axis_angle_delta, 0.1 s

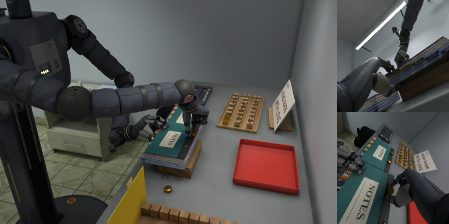R 619 84 889, -1 0 -100, 18 98 -1, 14, tips 15 27 124, 15 67 126, 7 45 63, -10 43 56, -22 42 51. L 501 114 848, 99 2 -17, -17 -1 -99, 34, tips 15 -21 124, 24 -71 125, 6 -71 124, -11 -43 55, -22 -42 51. Base. Camera 846 -816 1433, -29 84 -45, 95 32 -2

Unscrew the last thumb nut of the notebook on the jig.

right position: -0.1 -0.1 0.1; rotation: 0.00 0.00 -1.00 18.5; gripper: 1.5; thumb: 0.0 -0.1 0.0; index: 0.0 0.1 0.0; middle: 0.0 0.0 0.0; ring: -0.1 0.1 -0.1; little: 0.0 0.0 0.0
left position: -0.1 0.0 0.0; rotation: -0.01 1.00 0.08 0.4; gripper: 1.9; thumb: 0.5 -4.7 -2.2; index: -0.2 2.2 -0.7; middle: -0.1 2.0 -0.8; ring: 0.1 0.0 -0.1; little: 0.1 0.0 0.0
base: 0.0 0.0 0.0
